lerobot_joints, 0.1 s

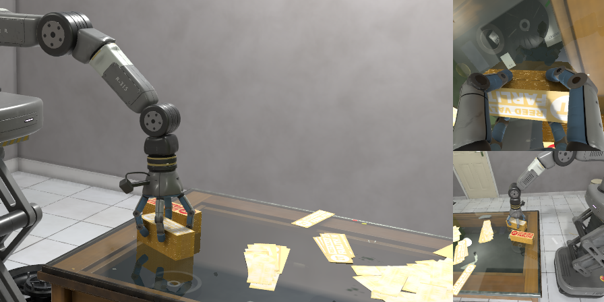R joints -2 79 52 -5 43 -104, 551 5 36, 12 -5 -99, -33 94 -9, 63, tips 0 -37 124, 39 0 123, 0 40 123, -41 0 123. Torso joints 274. Camera 1224 -1218 554, -40 89 -24, 91 42 6
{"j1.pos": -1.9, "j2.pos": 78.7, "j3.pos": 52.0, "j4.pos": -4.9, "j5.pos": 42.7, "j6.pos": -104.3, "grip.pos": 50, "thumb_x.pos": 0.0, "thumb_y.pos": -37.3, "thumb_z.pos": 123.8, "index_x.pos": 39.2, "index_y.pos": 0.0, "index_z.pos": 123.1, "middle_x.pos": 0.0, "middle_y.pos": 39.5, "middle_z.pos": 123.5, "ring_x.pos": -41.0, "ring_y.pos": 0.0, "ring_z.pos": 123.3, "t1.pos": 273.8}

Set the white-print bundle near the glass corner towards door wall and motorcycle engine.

{"j1.pos": -1.9, "j2.pos": 78.7, "j3.pos": 52.1, "j4.pos": -4.9, "j5.pos": 42.7, "j6.pos": -104.3, "grip.pos": 36, "thumb_x.pos": 0.0, "thumb_y.pos": -20.8, "thumb_z.pos": 117.4, "index_x.pos": 5.7, "index_y.pos": 1.0, "index_z.pos": 110.9, "middle_x.pos": 0.0, "middle_y.pos": 2.9, "middle_z.pos": 109.3, "ring_x.pos": -6.6, "ring_y.pos": 0.5, "ring_z.pos": 111.6, "t1.pos": 273.8}
